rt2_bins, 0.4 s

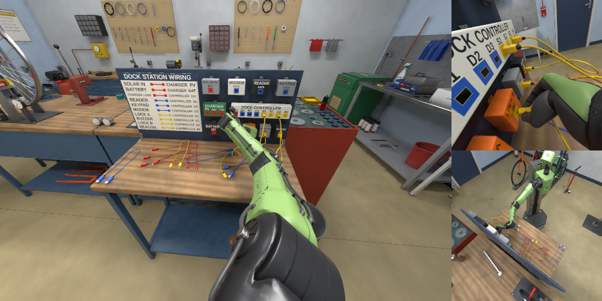R 355 -794 99, 25 -68 -68, -96 -26 -9, 0, tips 11 37 123, 16 58 125, 7 45 63, -10 43 56. Base. Head -60 36. Camera 93 -74 524, 41 -70 -58, -86 -50 0

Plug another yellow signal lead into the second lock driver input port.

0 128 126 128 137 115 115 254 129 128 128 128 128 128 128 128 128 128 128 128 128 128 128 128 128
